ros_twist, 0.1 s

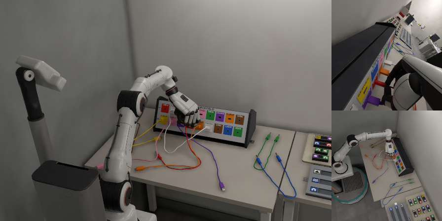R 711 -52 77, -7 7 -99, -8 -99 -7, 0, tips 22 57 153, 26 77 157, 9 61 94, -14 58 84, -30 57 76. Base. Camera -918 -690 1178, 79 36 -50, 38 -92 -7

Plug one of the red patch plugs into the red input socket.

twist: {linear: {x: -0.002, y: -0.003, z: 0.008}, angular: {x: 0.00, y: 0.00, z: 0.00}}
gripper: {position: 0.000}
thumb: {thumb_x: 0.000, thumb_y: 0.000, thumb_z: 0.000}
index: {index_x: 0.000, index_y: 0.000, index_z: 0.000}
middle: {middle_x: 0.000, middle_y: 0.012, middle_z: -0.025}
ring: {ring_x: -0.009, ring_y: 0.006, ring_z: -0.014}
little: {little_x: -0.005, little_y: 0.009, little_z: -0.020}
cmd_vel: {linear: {x: 0.000, y: 0.000}, angular: {z: 0.00}}
